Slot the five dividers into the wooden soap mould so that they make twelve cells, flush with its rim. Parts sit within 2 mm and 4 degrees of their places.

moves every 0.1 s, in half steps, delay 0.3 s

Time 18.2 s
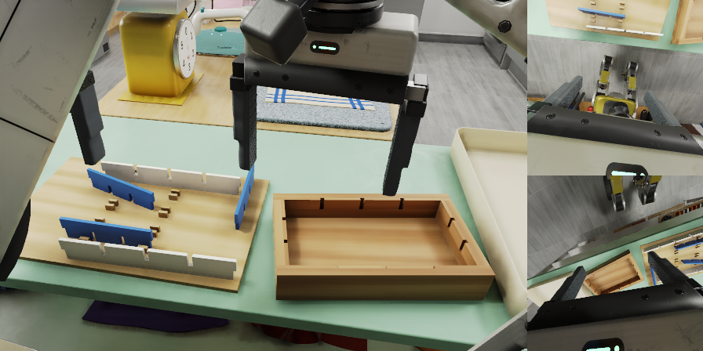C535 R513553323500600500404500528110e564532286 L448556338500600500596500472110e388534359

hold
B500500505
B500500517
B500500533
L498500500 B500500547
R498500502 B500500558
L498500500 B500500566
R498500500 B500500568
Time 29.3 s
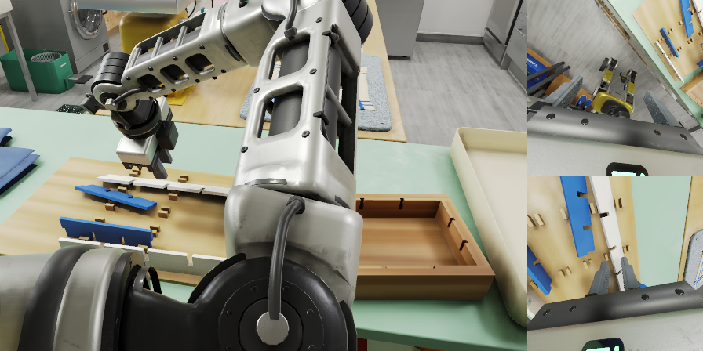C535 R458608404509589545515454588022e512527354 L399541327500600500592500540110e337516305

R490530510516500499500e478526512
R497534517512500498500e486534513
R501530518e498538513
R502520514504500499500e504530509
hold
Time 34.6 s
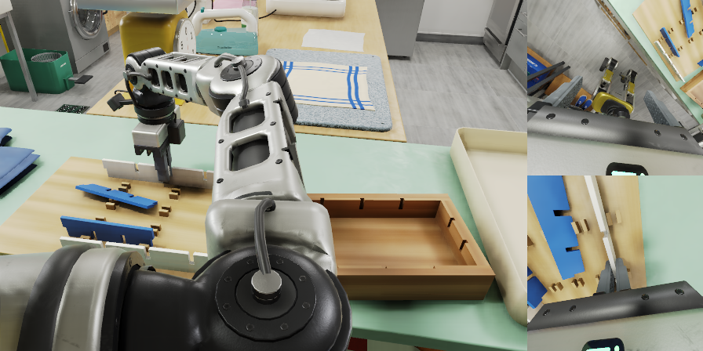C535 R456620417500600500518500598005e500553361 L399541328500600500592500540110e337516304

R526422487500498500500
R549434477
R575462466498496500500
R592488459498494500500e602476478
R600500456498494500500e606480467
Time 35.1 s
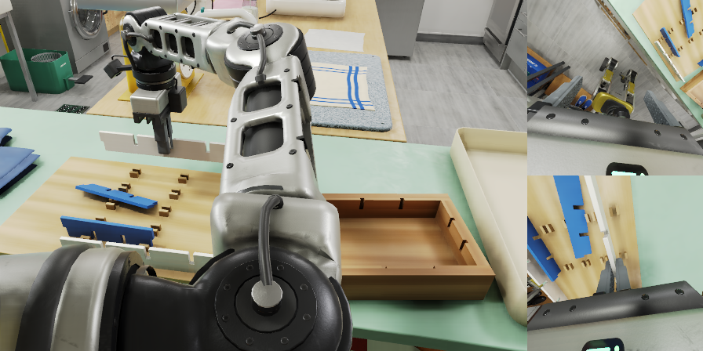C535 R461602415500600501517499599005e509542360 L399541327500600500592500540110e337516305

R599502454498494500500
R599502454498492498500
R600502456500492498500
R600502456500494498500
R601502453498494500500
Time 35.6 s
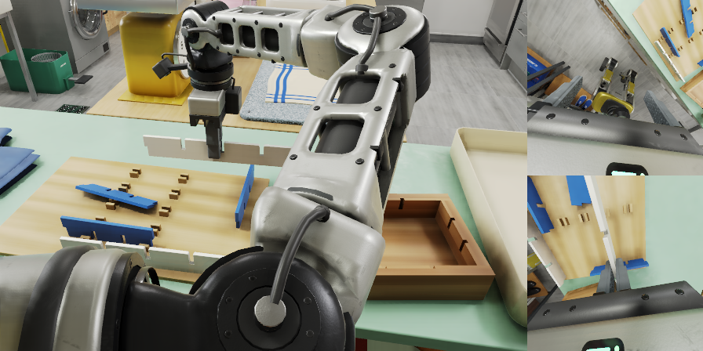C535 R487600403500600500511500599005e537538350 L399541327500600500592500540110e337516304

R599502454498494500500
R600502456500494498500
R600502456500494498500
R598502456498494500500
R592506459498494500500e546518429
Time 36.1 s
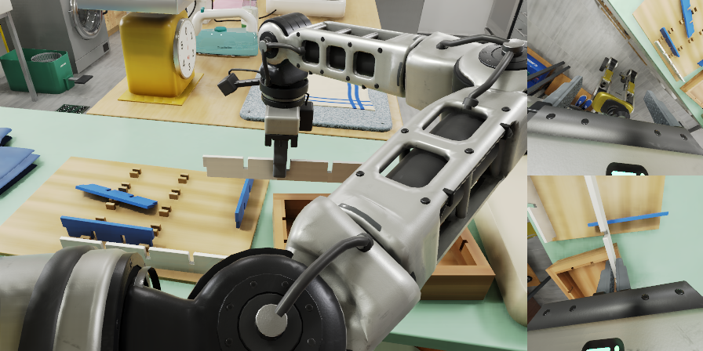C535 R515601390500600501505499600005e559542333 L399541327500600500592500540110e337516304

R581512463e536520439
R564518470500496498500
R547524479
R528524489
R513518494
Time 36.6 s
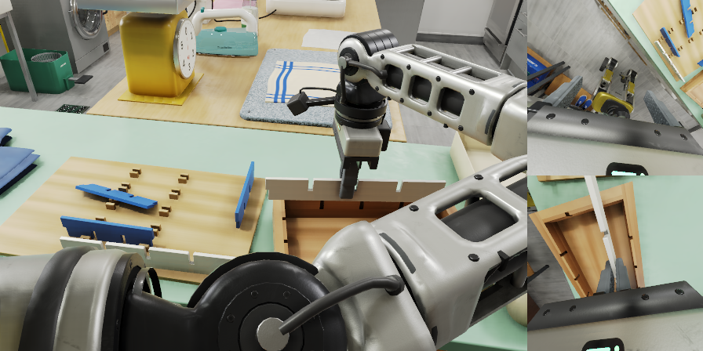C535 R538603380500600500500500600005e571548315 L399541327500600500592500540110e337516304

R504510497
hold
hold
hold
R500504502
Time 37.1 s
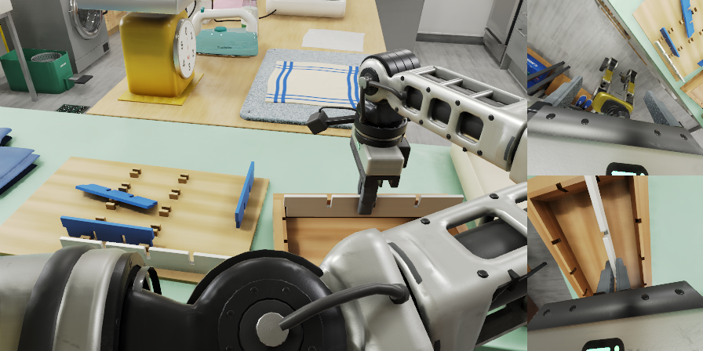C535 R542608378500600500499500600005e572550312 L399541327500600500592500540110e337516304

R501508504
R501516504
R498522502
R500526500
R500524498
R500518498
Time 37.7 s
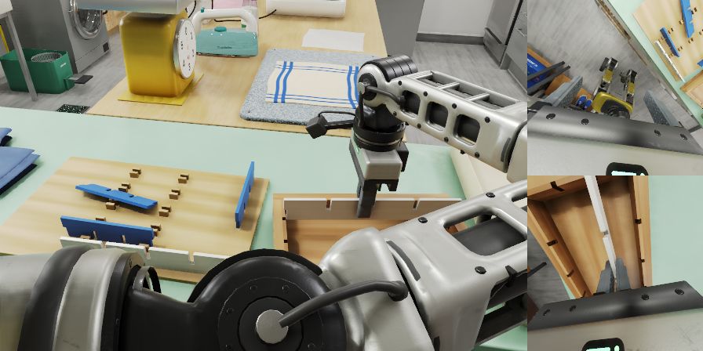C535 R542611379500600500499500600005e572551313 L399541327500600500592500540110e337516304

R499510496
R500506498
R500506502
R501508504
R501506506
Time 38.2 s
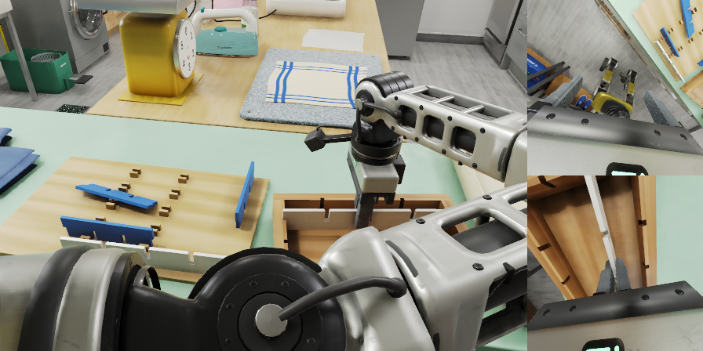C535 R542615378500600500499500600005e572552313 L399541327500600500592500540110e337516305

R500506502
R500508500
R500514498
R500514498
R500512500
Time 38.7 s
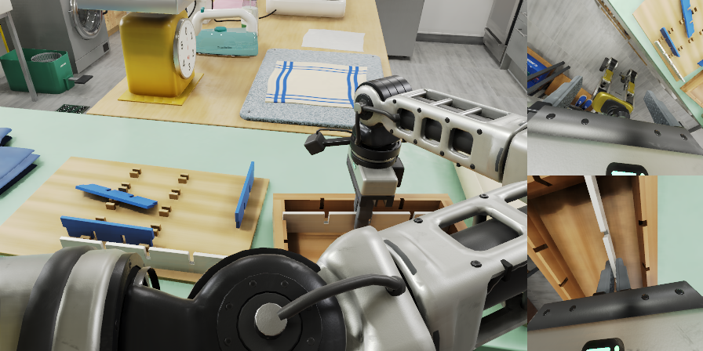C535 R542617379500600500499500600005e572552314 L399541327500600500592500540110e337516304

R500510500
R500506500
hold
hold
R500506500500500500523
hold
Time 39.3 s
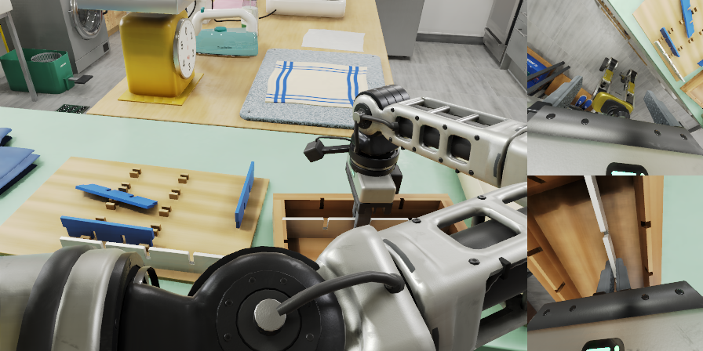C535 R542620378500600500499500600005e572552314 L399541327500600500592500540110e337516305

hold
hold
R500490500
R500476500
R500454500
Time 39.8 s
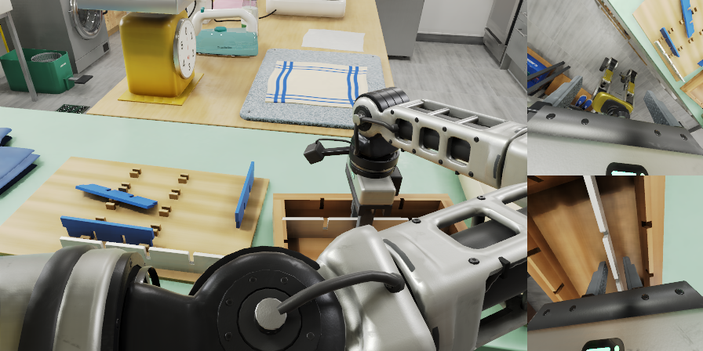C535 R542620378500600500499500600028e572552314 L399541327500600500592500540110e337516304

R498434498
R477430496
R448442491500504500500
R423462488e486472525
R405486483498506500500
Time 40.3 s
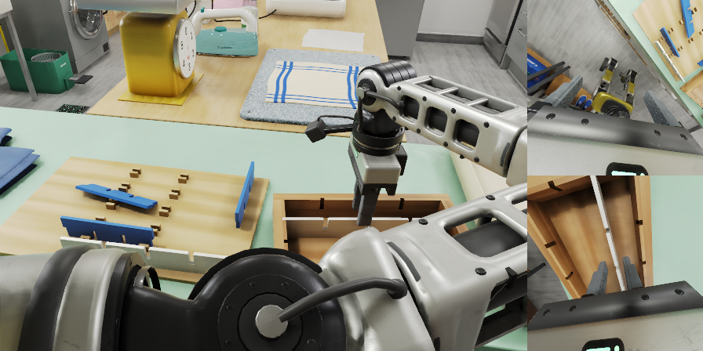C535 R540607378500600501499499600028e572551313 L399541327500600500592500540110e337516305

R397500482498506500500
R395506480500506500500
R395506480500506500500
R395504480500506502500
R397504480500506502500e449472558
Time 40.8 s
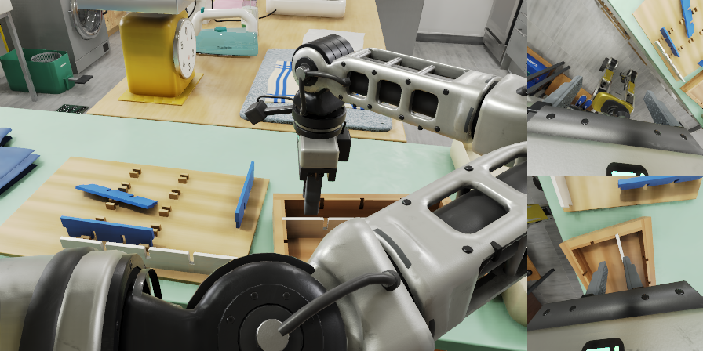C535 R515603374501600500505500600028e566544323 L399541327500600500592500540110e338516305

R397504480500506502500e442470559
R397504480500506502500
R395504480500506500500
R399506482498506500500
R408510484500506502500
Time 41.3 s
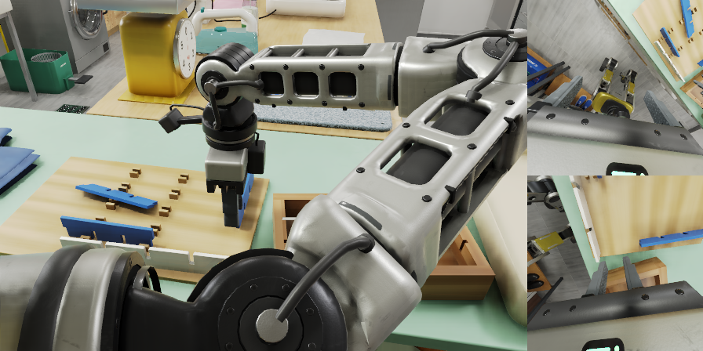C535 R486604368500600500510500599028e551537339 L399541327500600500592500540110e337516305

R422514486500504502500e433490534
R439518489500502502500
R458520493500502502500
R475518496
R489512498
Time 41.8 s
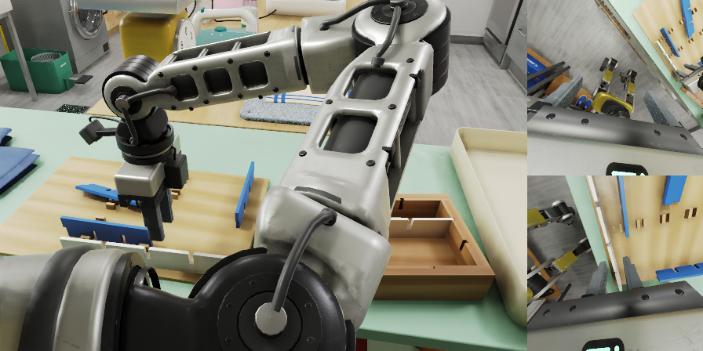C535 R463607364500600500515500599028e532534351 L399541327500600500592500540110e337516305

hold
R500500500
R500500500
hold
R500508500
R500522500
R500534500
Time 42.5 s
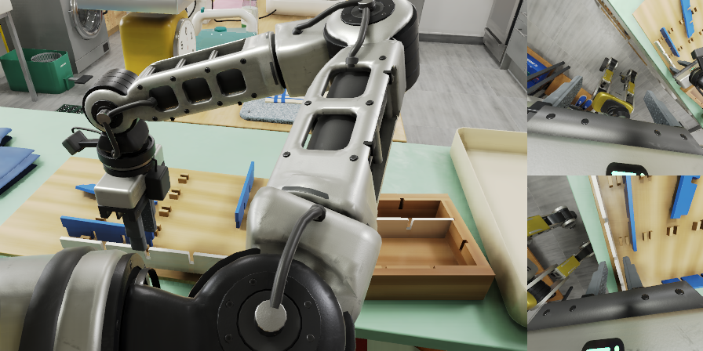C535 R460610363500600500515500599028e529536353 L399541327500600500592500540110e337516305

R500542500
R500540500
R500528500
R500516500
hold
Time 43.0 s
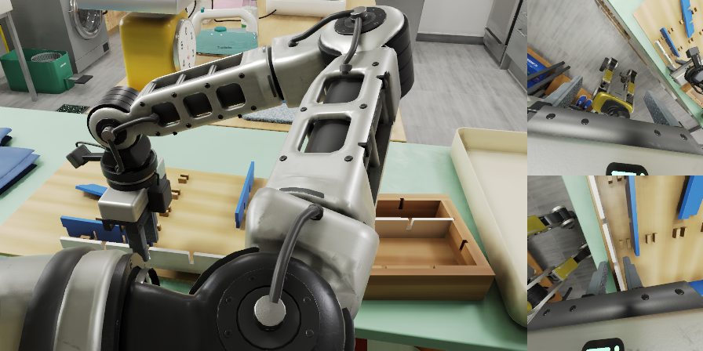C535 R460618363500600500515500599028e527540355 L399541327500600500592500540110e337516305

hold
R500500500500500500472
hold
hold
hold
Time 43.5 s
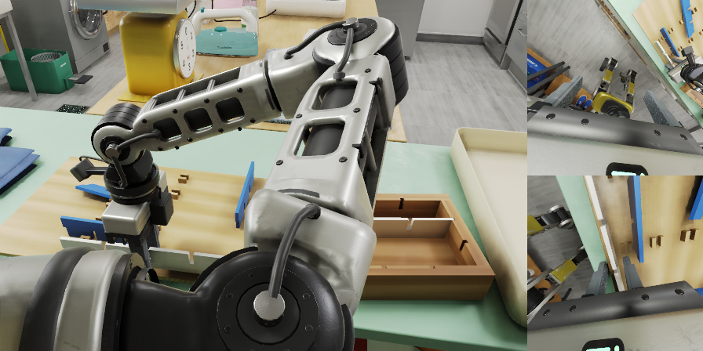C535 R460621363500600500515500599023e527541355 L399541327500600500592500540110e337516305

R500496500
R500482500
R500462502
R500440502
R506424499e511460484
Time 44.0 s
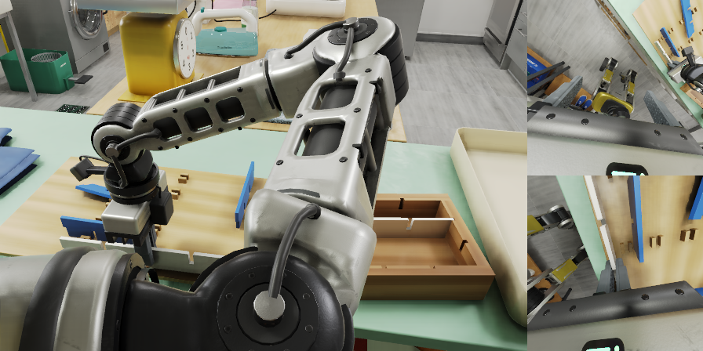C535 R460619363500600500515500599005e527540355 L399541328500600500592500540110e337516305

R529424501
R555434502500496500500
R586462503
R604488504500494498500
R610500502500494498500
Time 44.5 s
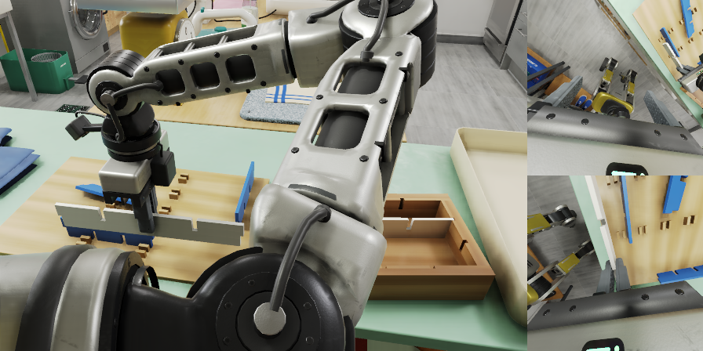C535 R466601364499600501514500599005e536532349 L399541327500600500592499540110e337516304

R612502502500494498500e585524430
R612502502500494498500e578528425
R613502504500494498500e571534422
R613502504500494498500e561538422
R613502504500494498500e549538424
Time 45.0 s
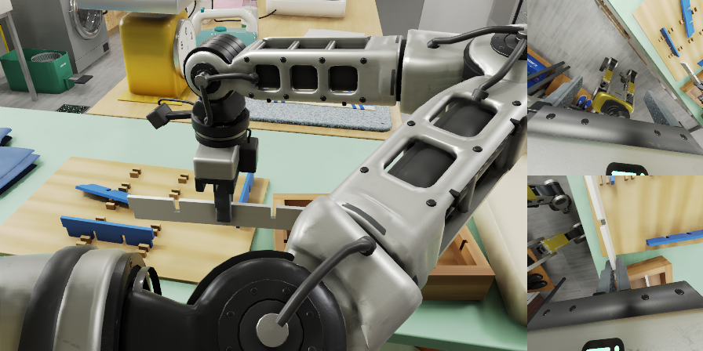C535 R495600364500600500509500600005e559539331 L399541327500600500592500540110e337516304

R613502504500494498500
R611504504500494500500
R606506503500494500500
R598510503500494498500
R578518504
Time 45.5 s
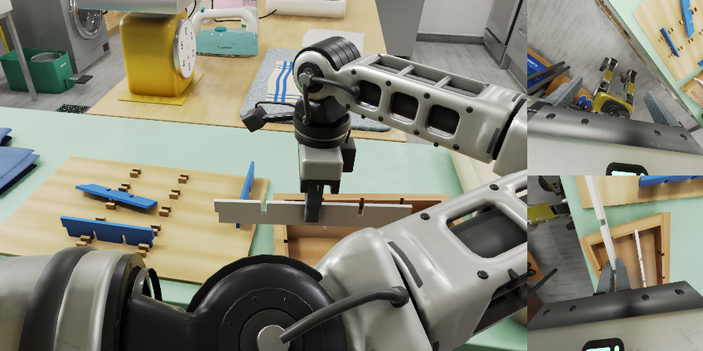C535 R526600365499600500503500600005e573550310 L399541327500600500592500540110e337516304

R558524504500498498500
R535524502
R516520501
R506512501
hold
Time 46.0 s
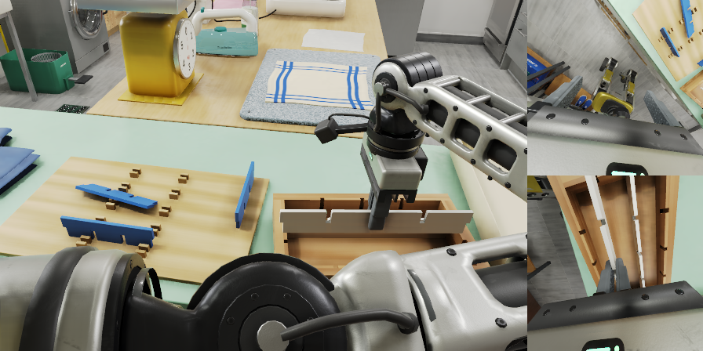C535 R544605366499600500499500600005e576556301 L399541327500600500592500540110e337516304

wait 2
R498502500
R498508500
R498516500
R500522500
R500524500
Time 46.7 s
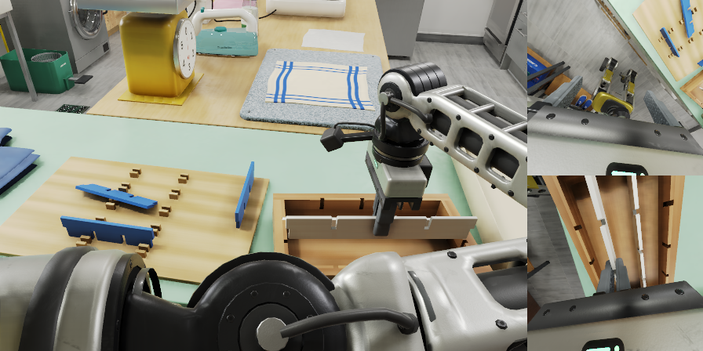C535 R545607366500600500499500600005e576557300 L399541327500600500592500540110e337516305

R500524500
R500518498
R499512496
R500506498
R500506502
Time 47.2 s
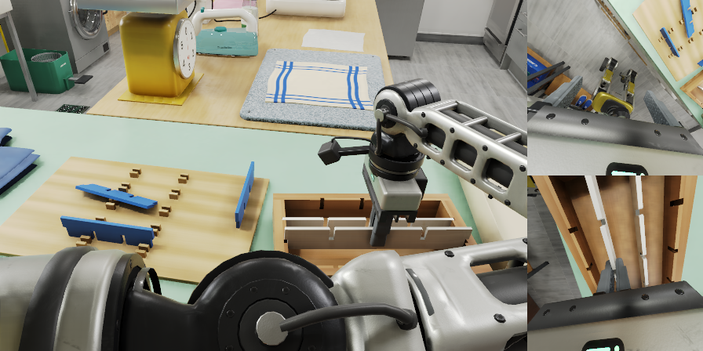C535 R545613366500600500499500600005e576557300 L399541327500600500592500540110e337516305

R501506506
R499508506
R500508502
R500510500
R500512500
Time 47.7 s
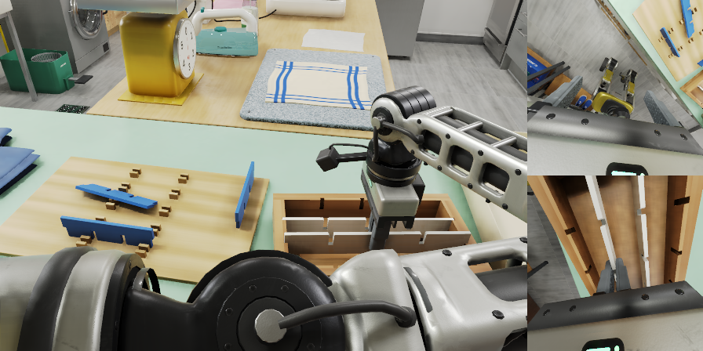C535 R545615366500600500499500600005e575557301 L399541327500600500592500540110e337516305

R500514500
R500514500
R500510500
R500506500
hold
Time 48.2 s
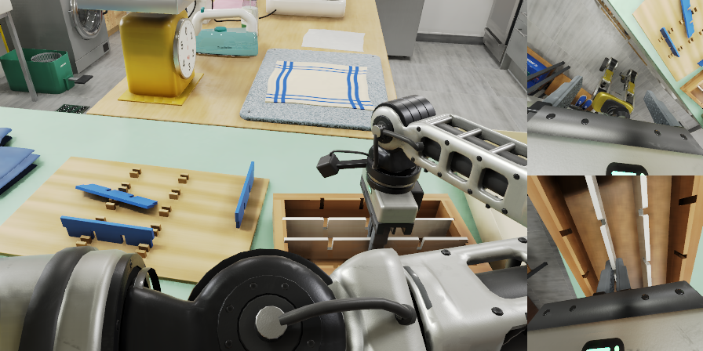C535 R545619366500600500499500600005e576557301 L399541327500600500592500540110e337516305

hold
R500504500500500498523
hold
R500504500
R500500498500500500500
R500492498
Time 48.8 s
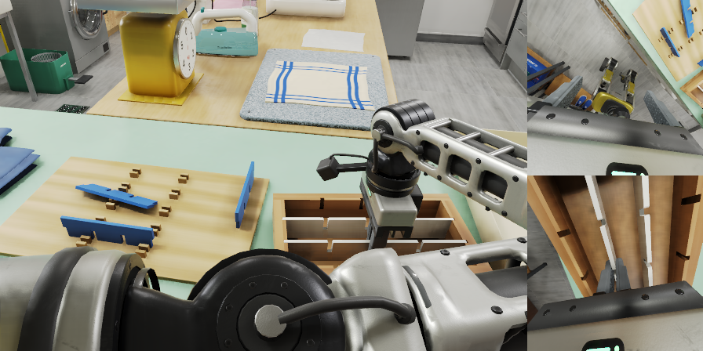C535 R545619366500600500499500600028e576557301 L399541327500600500592500540110e337516305

R500476500
R498456502
R494436501
R476432502500502500500
R447444508
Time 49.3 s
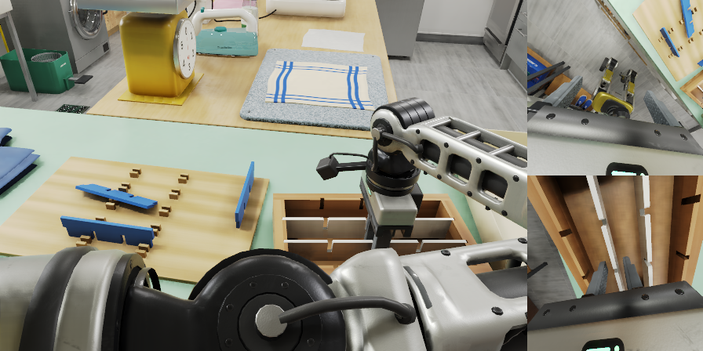C535 R545616366500600500499500600028e576557300 L399541327500600500592500540110e337516305

R423464510500504500500e484464548
R406486511500506500500
R398500510500506500500
R394506511498506500500
R396504511500506500500
